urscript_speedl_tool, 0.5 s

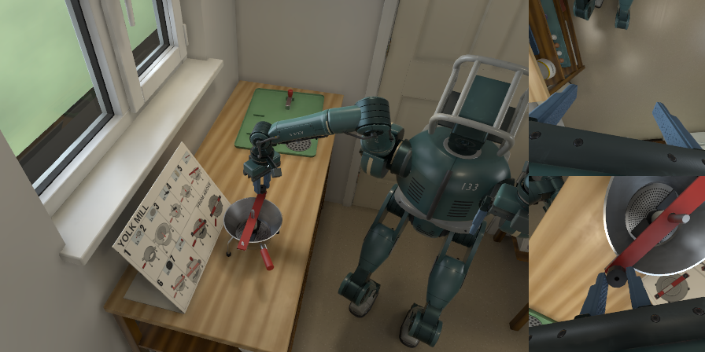R -5 894 882, -1 100 1, -74 0 -67, 28. L 493 653 490, 0 100 0, 82 0 -57, 110. Base. Camera 1054, 0 69 72, 100 0 0

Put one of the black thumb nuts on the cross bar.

speedl(in_tool([0.001, 0.000, 0.019, 0.00, 0.00, 0.00]), a=5) # right
rq_move(254) # right
speedl(in_tool([0.000, 0.000, 0.000, 0.00, 0.00, 0.00]), a=5) # left
rq_move(0) # left
set_base([0.000, 0.000, 0.000])
